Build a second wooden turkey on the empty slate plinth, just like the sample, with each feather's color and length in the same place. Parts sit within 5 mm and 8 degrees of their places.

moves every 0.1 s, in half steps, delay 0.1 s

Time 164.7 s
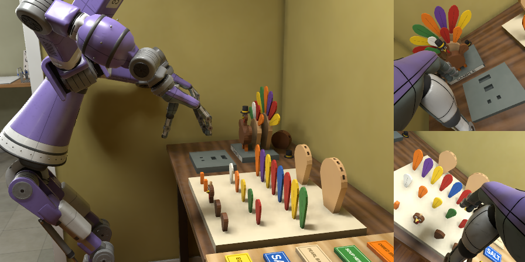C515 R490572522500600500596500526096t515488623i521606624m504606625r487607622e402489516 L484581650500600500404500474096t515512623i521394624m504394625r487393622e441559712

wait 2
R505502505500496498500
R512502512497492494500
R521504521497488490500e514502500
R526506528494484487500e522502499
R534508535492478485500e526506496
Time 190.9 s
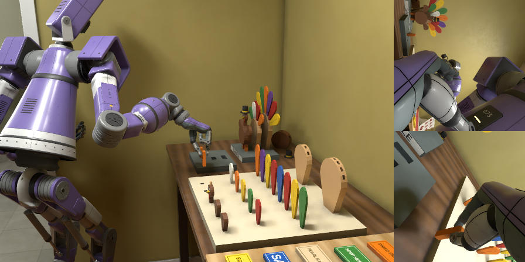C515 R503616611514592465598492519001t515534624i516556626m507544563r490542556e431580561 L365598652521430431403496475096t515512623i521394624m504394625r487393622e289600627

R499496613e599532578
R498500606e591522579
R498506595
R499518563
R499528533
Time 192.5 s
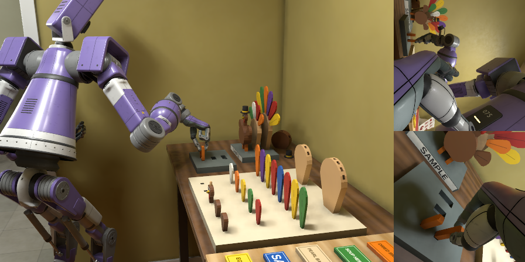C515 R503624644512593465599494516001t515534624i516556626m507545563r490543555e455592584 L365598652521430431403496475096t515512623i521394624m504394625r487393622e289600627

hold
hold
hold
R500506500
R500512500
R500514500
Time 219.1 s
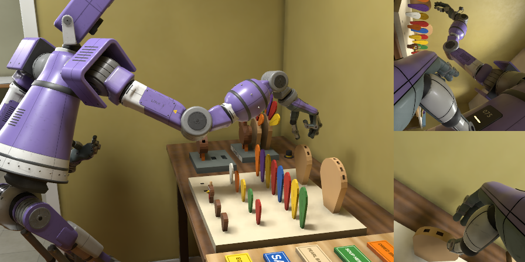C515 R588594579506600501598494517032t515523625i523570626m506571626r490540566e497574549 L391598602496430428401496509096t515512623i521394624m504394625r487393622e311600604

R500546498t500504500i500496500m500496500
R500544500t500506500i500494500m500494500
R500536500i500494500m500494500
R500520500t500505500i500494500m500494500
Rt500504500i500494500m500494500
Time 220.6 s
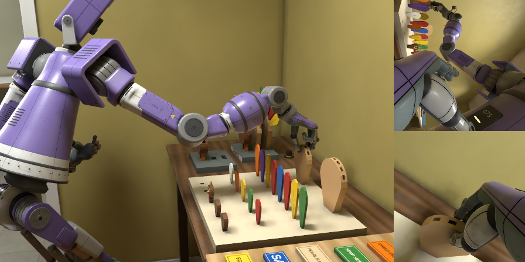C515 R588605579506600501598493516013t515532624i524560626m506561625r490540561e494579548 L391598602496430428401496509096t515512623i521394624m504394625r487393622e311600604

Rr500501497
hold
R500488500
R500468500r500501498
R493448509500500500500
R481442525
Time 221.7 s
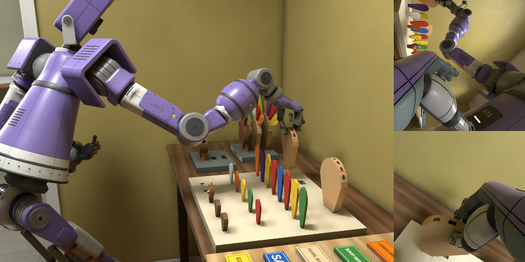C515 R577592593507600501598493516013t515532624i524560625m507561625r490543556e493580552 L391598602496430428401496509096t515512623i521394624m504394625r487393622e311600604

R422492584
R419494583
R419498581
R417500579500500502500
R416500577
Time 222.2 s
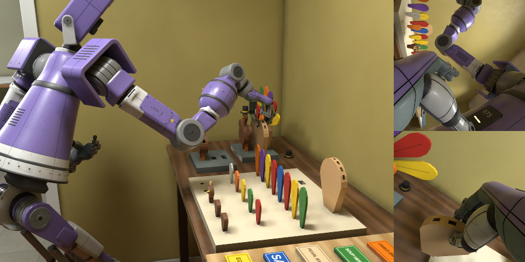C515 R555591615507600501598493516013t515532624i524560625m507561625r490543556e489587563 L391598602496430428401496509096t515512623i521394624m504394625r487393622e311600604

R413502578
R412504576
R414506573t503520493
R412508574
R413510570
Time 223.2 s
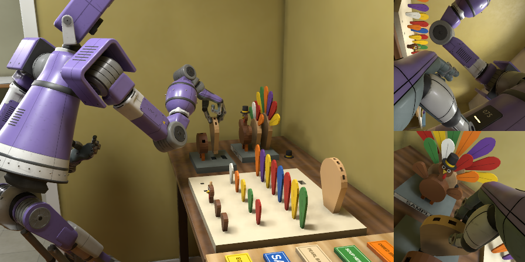C515 R515597650506600501599494516013t516532624i524560625m507560625r490543556e474595586 L391598602496430428401496509096t515512623i521394624m504394625r487393622e311600604

hold
R500500500
hold
R500504498500500502500
R500508498498500502500
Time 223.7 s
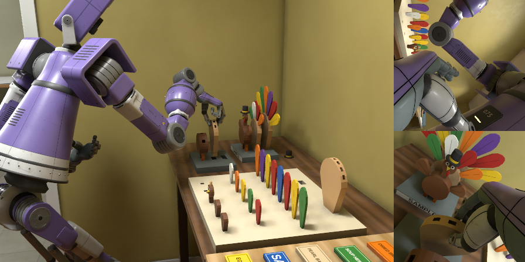C515 R514599650506600501599494516013t516532624i524560625m507560625r490543556e473595585 L391598602496430428401495509096t515512623i521394624m504394625r487393622e311600604

R500510500498502502500
R500510500
R498510500500500502500
R500510500
R500508500
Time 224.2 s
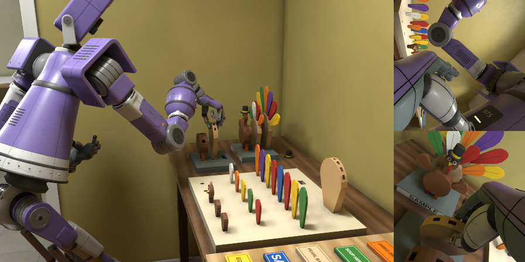C515 R514602650504600501599496516013t516532624i524560625m507560625r490543556e473596585 L391598602496430428401495509096t515512623i521394624m504394625r487393622e311600604

hold
hold
R500500500
R500506500
R500512500
R500514500
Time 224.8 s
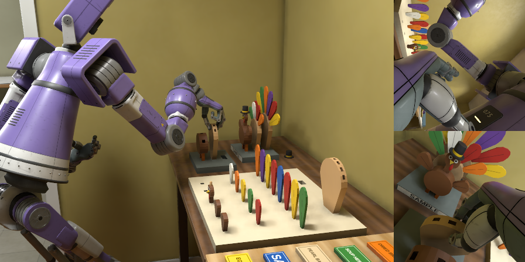C515 R514603650504600501599496516013t516532624i524560625m507560625r490543556e472597584 L391598602496430428401495509096t515512623i521394624m504394625r487393622e311600604

R500514500t502515495i498492498m499493497
Rt501505498i499497499m500498499
R500502498500500502500t500499500i500501500m500501500
Rt500499500
Rt500499500i500502500m500502500
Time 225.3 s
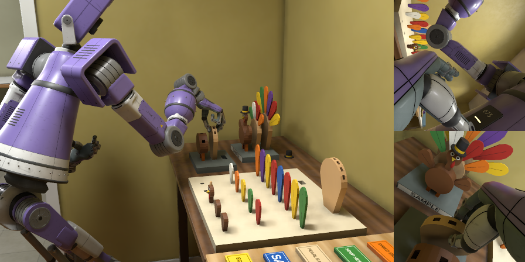C515 R514605650503600501599497516016t516530624i524561625m507561625r490543556e471597583 L391598602496430428401496509096t515512623i521394624m504394625r487393622e311600604

Rt500498500i500502500m500503500
Rt500495500i500506500m500506500r500499501
Rt500494500i500507500m500507500r500499505
Ri500506500r500497506
Rt500498500r500498506
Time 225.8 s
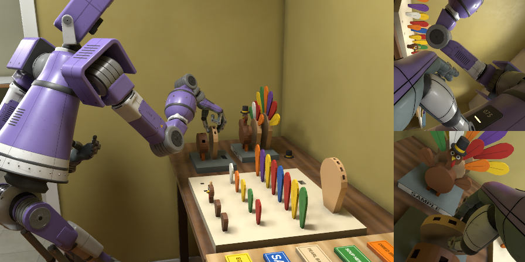C515 R514605650503600501599497516027t515525624i524567625m507567625r490542558e471598583 L391598602496430428401495509096t515512623i521394624m504394625r487393622e311600604

R500488500r500499505
R500468500
R502450488504500499500t500502500i500499500m499499500r500500502
R503440463508500499500t500508499i499497499m499497499
R506450432510500499500t500502500i500498500m500498500r500500501
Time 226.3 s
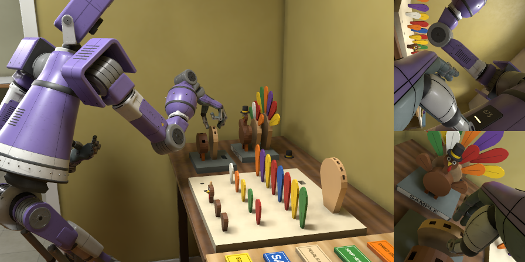C515 R514600649503600502599497516031t515524624i524570625m507570625r490540565e473596584 L391598602496430428401496509096t515512623i521394624m504394625r487393622e311600604

R510472405512500500500t500504499i500498500m500498500
R513490387512500500500t501510497i500495499m500495498r500501498e502524405
R515500383510500501500t500501500i500499500m500499500r500501500
R515502383510500501500t500505499i499497499m500497499r500500499
R516506388508500499500t499493502i500502501m500502502r500500501
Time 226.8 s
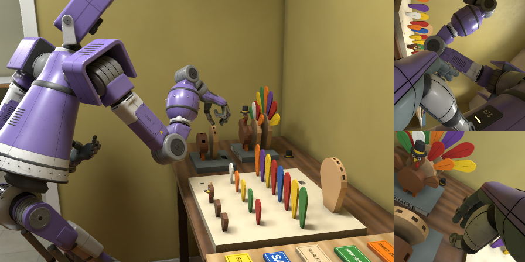C515 R517593624504599513599494515016t516533622i524565625m506565624r490541565e474600565 L391598602497431428401495509096t515512623i521394624m504394625r487393622e311600604

R515508386508500499500m500502501
R515508386508500501500m500502501r500500501
R515510385508500501500
R513510387506500499500
R511512387506502499500
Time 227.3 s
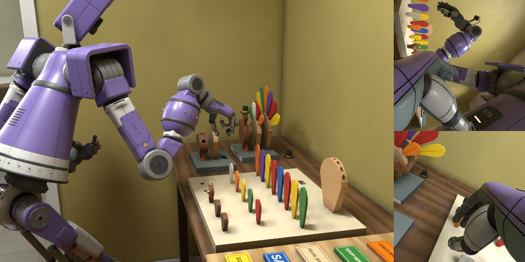C515 R521594594504598522599493515025t515527624i524567625m506567625r490540566e463605541 L391598602497431428401495509096t515512623i521394624m504394625r487393622e311600604

R507514386506502499500
R501516385506500499500
R495518387504500499500
R483524389
R470528395e427502474
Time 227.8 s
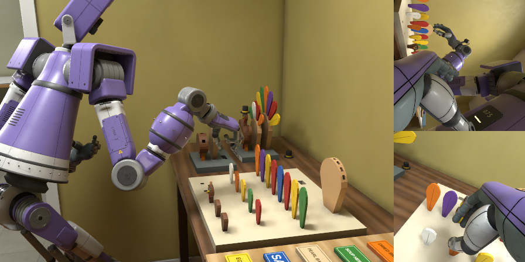C515 R521598565505596527598491515025t515527624i524567625m506567625r490540566e446606527 L391598602496431428401495509096t515512623i521394624m504394625r487393622e311600604

R452532410496502501500e419504484
R436538437492502501500e408502493
R442542462490500501500e415502502
R467544483e441504513
R489536496
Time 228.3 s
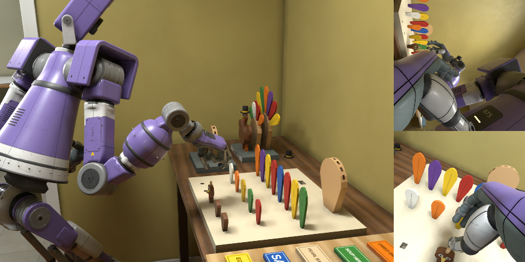C515 R509607544505597523599492515025t515527624i524567625m506567625r490540566e424607523 L391598602496431428401496509096t515512623i521394624m504394625r487393622e311600604

R498520500
hold
hold
hold
R502512502
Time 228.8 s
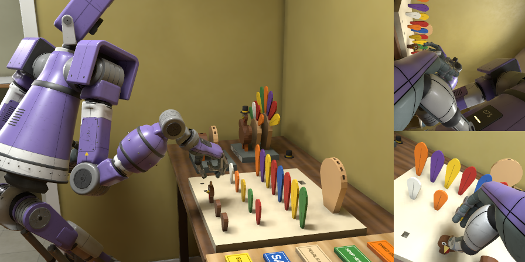C515 R507612543504597522599492515025t515527624i524567625m506567625r490540566e420608525 L391598602496430428401496509096t515512623i521394624m504394625r487393622e311600604

R502526500
R500536500
R498540500498500500500t500504500i500497500m500497500
R500536500t500506500i500495500m500495500
R500528500t500506500i500495500m500495500
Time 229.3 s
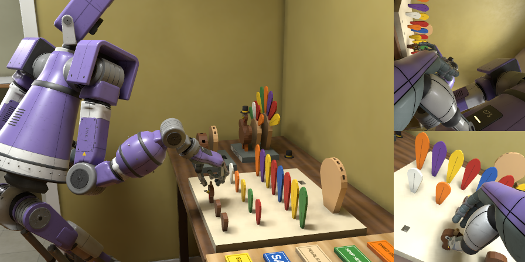C515 R507620544504598522599493515022t515528624i524565626m506565625r490540566e417608527 L391598602496430428401496509096t515512623i521394624m504394625r487393622e311600604

R500516500t500505500i500494500m500495500
Rt500504500i500494500m500495500
Rt500504500i500494500m500495500
Rt500500499m500495500
Rt501505499i500498499m500498499
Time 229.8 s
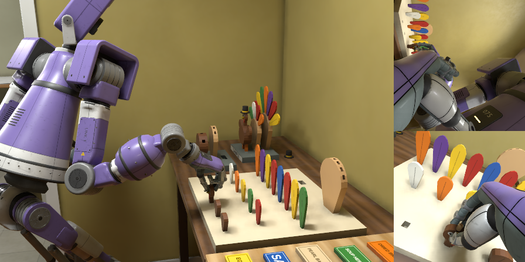C515 R507623544504598522599492515009t515534625i524558626m506558626r490540566e415608529 L391598602496430428401496509096t515512623i521394624m504394625r487393622e311600604

Rt501512496i499496498m500496497r500500498
R500498500t502519494i498493497m500495496r500500497
R500480500t502518494i498492497m499493497
R502460500i498491497m499492497r500500497
R507446507r500500497
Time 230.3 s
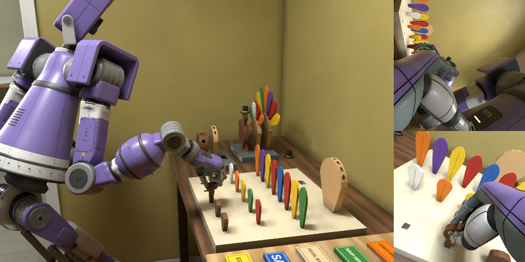C515 R507620544504598522599493515007t515536624i523557626m506558625r490541563e415608528 L391598602496430428401496509096t515512623i521394624m504394625r487393622e311600604

R517438522e555500490
R535440547r500500497e581504498
R551444569e600502505
R550450579e605498513
R545450586r500501498
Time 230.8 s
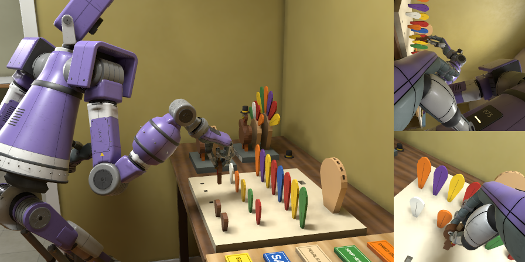C515 R516605555504598521599493515007t515535624i523557626m506557625r490541559e433608526 L391598602496430428401495509096t515512623i521394624m504394625r487393622e311600604

R536450592
R528452595
R519456602t501517494r500501499
R509460602
R497462604
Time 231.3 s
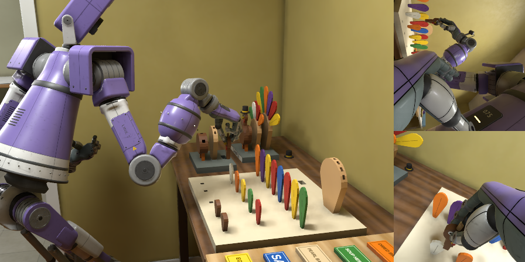C515 R524593580504598521599493515007t515535624i523557626m506557625r490542557e459605533 L391598602496430428401495509096t515512623i521394624m504394625r487393622e311600604

R489466605
R479470604
R473472603
R467474604502498500500e550470553
R463476607e570442522
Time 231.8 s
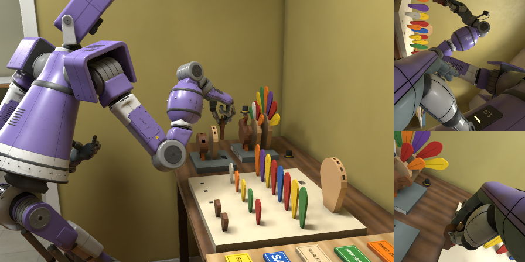C515 R519584607504598521599492515007t515535624i523557626m506557625r490542556e475599550 L391598602496430428401496509096t515512623i521394624m504394625r487393622e311600604

R461482603e580420510
R460486601e577414525
R458490601e561424545
R456496600e542436563
R458510587e516468566
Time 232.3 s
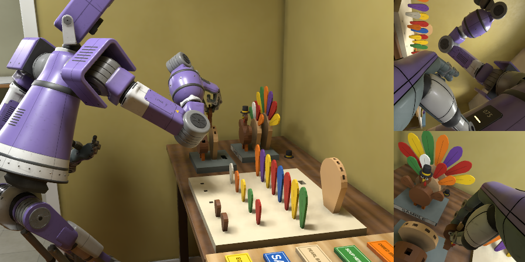C515 R509580635505598521599492515007t515535624i523557626m506557625r490542556e493580559 L391598602496430428401496509096t515512623i521394624m504394625r487393622e311600604

R461526575e495496561
R474536544e488514530
R490538518e490516499
R498526500
R500510498
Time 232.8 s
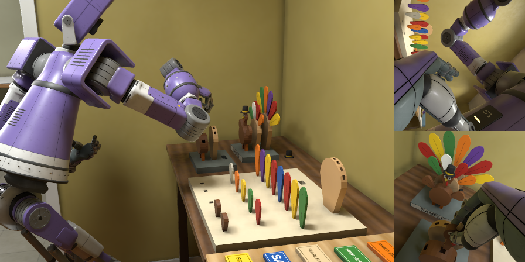C515 R503587648504598522599492515007t515535624i523557626m506557625r490542556e494578570 L391598602496430428401496509096t515512623i521394624m504394625r487393622e311600604

hold
hold
R500506500
R500512502500502502500
R498514502
R498512502
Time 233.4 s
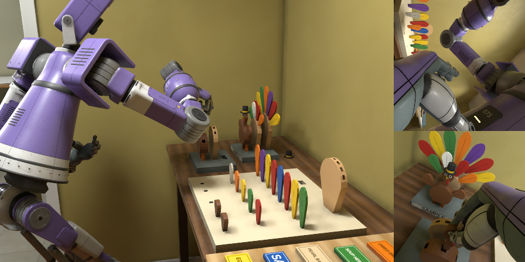C515 R503589648504597522599493515007t515535624i523557626m506557625r490542556e493579569 L391598602496430428401495509096t515512623i521394624m504394625r487393622e311600604

R500512500
R502510500
R500506500
hold
hold
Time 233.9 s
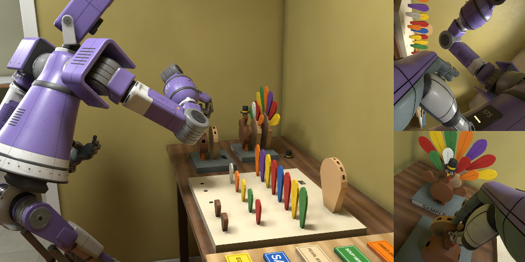C515 R502592648504597522599493514007t515535624i523557626m506557625r490542556e492581568 L391598602496430428401495509096t515512623i521394624m504394625r487393622e311600604

hold
R500508500
R500518500
R500522498
R500518500502502500500t501513496i499493497m500494497r500501499
R500510500t500504499i500498499m500498499r500501500
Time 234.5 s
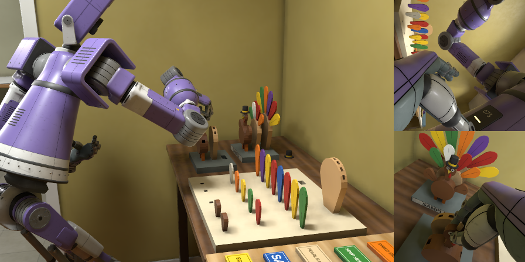C515 R502595648503597522599493514007t515535624i523557626m506557625r490542556e492582567 L391598602496430428401495509096t515512623i521394624m504394625r487393622e311600604

R500502500t500499500i500501500m500501500r500499500
Rt500499500i500501500m500501500r500499501
Rt500498500i500502500m500502500
Rt500498500i500503500m500502500
Rt500495500i500507500m500506500r500500501
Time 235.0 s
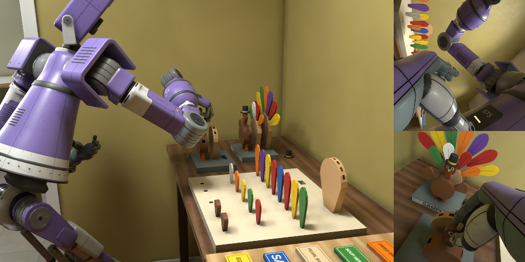C515 R502596648504597523599493513012t514533625i523559626m506560625r490542557e491583567 L391598602496430428401495509096t515512623i521394624m504394625r487393622e311600604

Rt500494500i500507500m500507500r500499505
Rr500499505
Rt501498500r500499506
R500490498r500499505
R499472496
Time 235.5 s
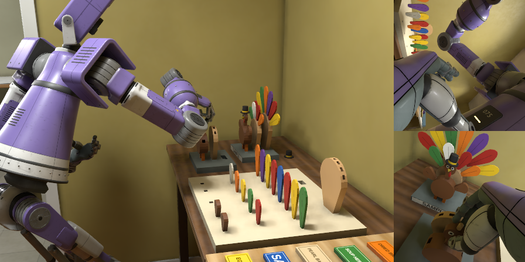C515 R502596648504597523599493514025t515527624i523567626m506567625r490541563e491583566 L391598602496430428401496509096t515512623i521394624m504394625r487393622e311600604

R510456486t500497500i500503500m500503500
R527450466498500500500
R544458441496500499500t500497500e525466448
R559478422496498499500i500501500
R568494415496498501500
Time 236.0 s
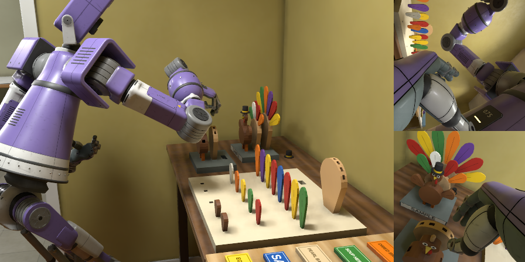C515 R509585638504598521599492514031t515524625i524570626m506570625r490540566e495577562 L391598602496430428401495509096t515512623i521394624m504394625r487393622e311600604

R568500413496500501500
R568500413496500499500
R570500413494500499500e497448397
R572500410e491436398
R572500410496502499500e486424403
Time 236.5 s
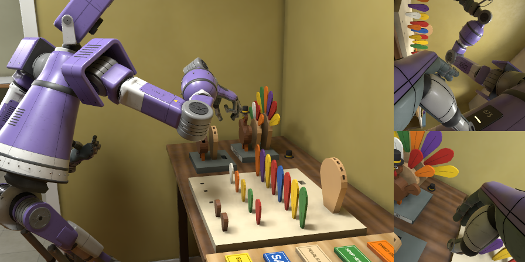C515 R527585615504598517599493515031t515524624i524570626m506570625r490540566e496568535 L391598602497430428401495509096t515512623i521394624m504394625r487393622e311600604

R563500420496500499500
R551498436496500501500
R543498447496500501500e488436457
R538498456e486480472
R546500445498500498500e479534481
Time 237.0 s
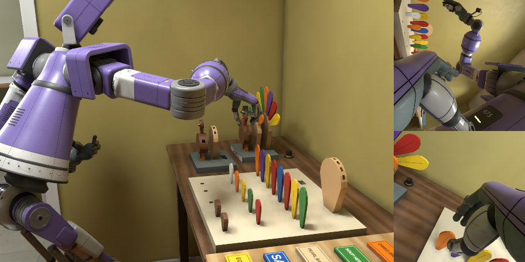C515 R542585597504599514599494515031t515524624i524570626m506570625r490540566e492548515 L391598602496430428401496509096t515512623i521394624m504394625r487393622e311600604

R560500424496500499500
R569502409494500499500
R570500411494500499500
R570500411494502499500
R570500413
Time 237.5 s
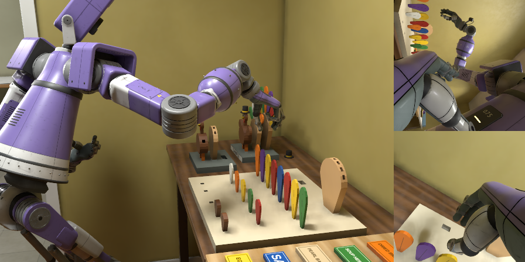C515 R558585576505599510599494516031t515524624i524570626m506570625r490540566e486559511 L391598602497431428401495509096t515512623i521394624m504394625r487393622e311600604

R570500413496500499500
R570500413493500497500
R568500415493500497500
R570498413494500499500
R570500415494500499500
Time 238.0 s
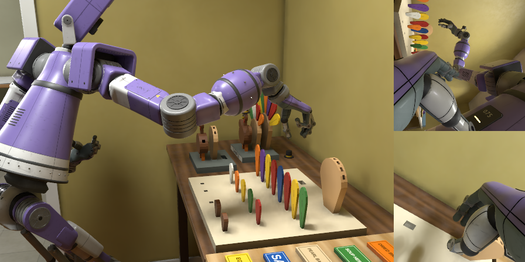C515 R577585552505600506599494516031t515524624i524570626m506570625r490540566e486558510 L391598602497430428401495509096t515512623i521394624m504394625r487393622e311600604

R570500417e524438511
R555500433496500499500
R532498459
R521502479498500498500e507470509
R519504477e508478511
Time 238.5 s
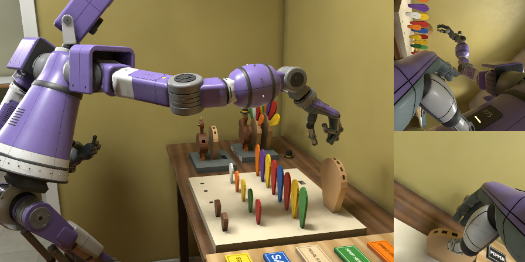C515 R590585535505600503598494517031t515524624i524570626m506570625r490540566e491544513 L391598602497430428401495509096t515512623i521394624m504394625r487393622e311600604

R518502473498502498500e508498513
R519500475e509516519
R517504481
R518508483
R514526486
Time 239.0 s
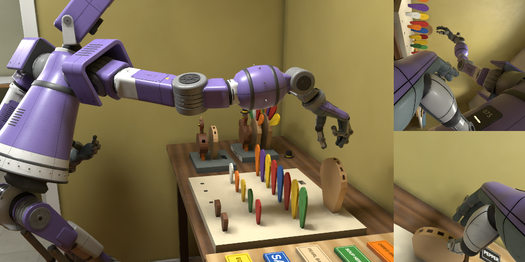C515 R595586529506600502599494516031t515524624i524570626m506570625r490540566e494545518 L391598602496430428401496509096t515512623i521394624m504394625r487393622e311600604

R510526488498500500500
R505514495
hold
hold
R500502500
R500512500
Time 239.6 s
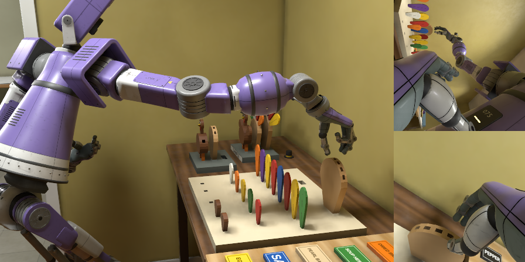C515 R597590527506600501599494516031t515524624i524570626m506570625r490540566e497548522 L391598602496430428401495509096t515512623i521394624m504394625r487393622e311600604

R500524500
R500534498
R500538498t500503500i500497500m500497500
R498536500t500506500i500494500m500495500
R500528500m500495500
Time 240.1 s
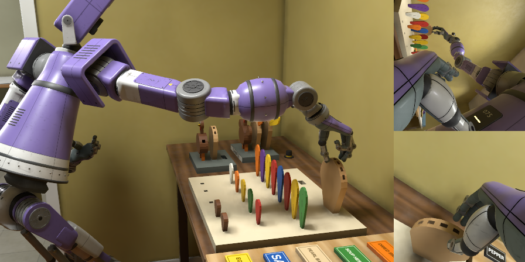C515 R596596527506600501599494516030t515524624i524569626m506569625r490540566e496551523 L391598602496430428401495509096t515512623i521394624m504394625r487393622e311600604

R500516500t500505500i500494500m500495500
Rt500504500i500494500m500495500
Rt500504500i500494500m500495500
Rt500500499i500499500m500494500
Rt500505499i500497499m500498499
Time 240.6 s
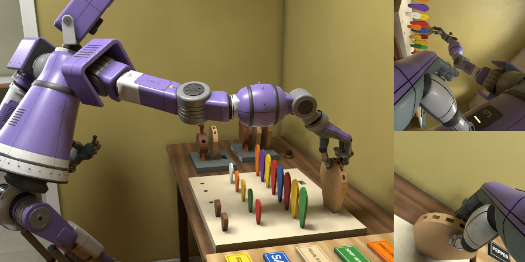C515 R596600527506600501599494516016t515530625i524561626m506562626r490540566e496552523 L391598602496430428401496509096t515512623i521394624m504394625r487393622e311600604

Rt501514496i499494497m500496497r500500498
R500496500t502521494i498490497m500493496r500500497
R500480500t502522493i498490497m499491496
R500460502500500498500i498489497r500500497
R496444515i498488496m499490496r500500497
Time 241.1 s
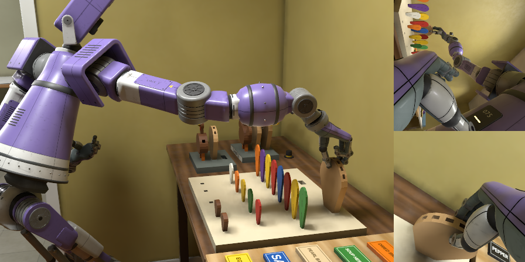C515 R596599527506600501599494516014t515532624i524560626m507561625r490540563e496552523 L391598602497430428401495509096t515512623i521394624m504394625r487393622e311600604

R489438534
R479446564r500500497
R471464589
R465474602
R463474605m500491496r500501498
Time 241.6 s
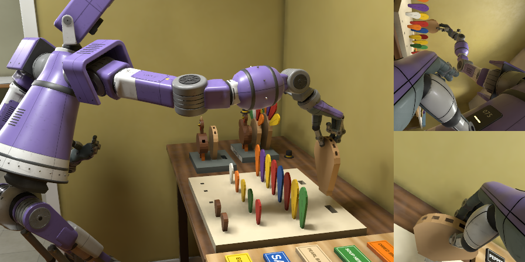C515 R593586539507600500598493516013t515532625i523560626m506560625r490540559e494545517 L391598602496430428401496509096t515512623i521394624m504394625r487393622e311600604

R461476603
R459480603
R455484604r500501499
R455486602
R452488600
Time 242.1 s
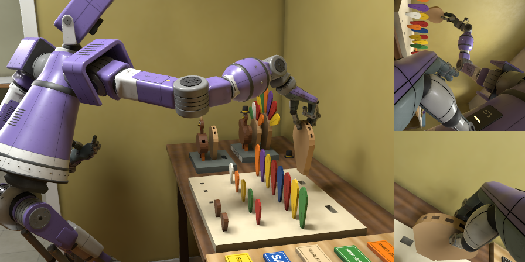C515 R582581567507600501598493516013t515532625i523560626m507560625r490541557e495548519 L391598602496430428401496509096t515512623i521394624m504394625r487393622e311600604

R448490601r500501499
R446494599
R446498597
R442500598
R439502596
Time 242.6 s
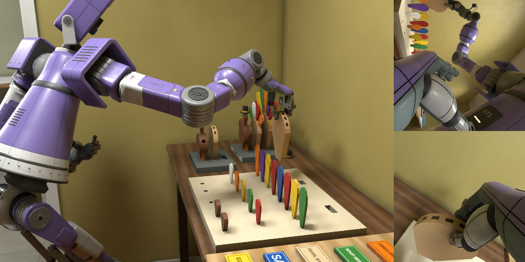C515 R569579593507600501598493516013t515532625i523560626m507560625r490543555e499557531 L391598602496430428401496509096t515512623i521394624m504394625r487393622e311600604

R439506592
R437508592
R435510591
R433514591e500520571
R432516589e496518569
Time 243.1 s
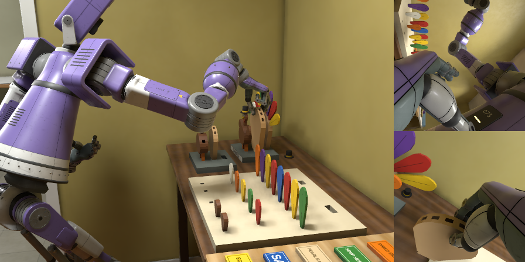C515 R552580618507600501598493516013t515532625i523560626m507560625r490543555e501565549 L391598602496430428401496509096t515512623i521394624m504394625r487393622e311600604

R430518589e493520574
R430520585
R431522581
R436524574
R441530565
